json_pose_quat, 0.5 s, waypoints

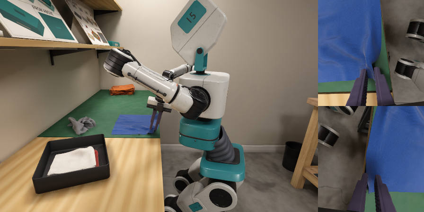R 357 -168 35, 18 19 -97, 89 39 24, 16. L 285 68 36, 24 0 -97, -89 -39 -22, 16. Base. Camera -70 876 443, 35 -88 -31, -92 -38 2
{"right": {"position": [0.357, -0.168, 0.035], "rotation": [0.024, 0.539, 0.832, 0.128], "gripper": 0.016}, "left": {"position": [0.285, 0.068, 0.036], "rotation": [0.065, -0.827, 0.549, -0.102], "gripper": 0.016}, "base": [0.000, 0.000, 0.000]}

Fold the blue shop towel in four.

{"right": {"position": [0.371, -0.164, 0.053], "rotation": [0.010, 0.536, 0.839, 0.097], "gripper": 0.020}, "left": {"position": [0.293, 0.072, 0.054], "rotation": [0.039, -0.834, 0.544, -0.080], "gripper": 0.026}}
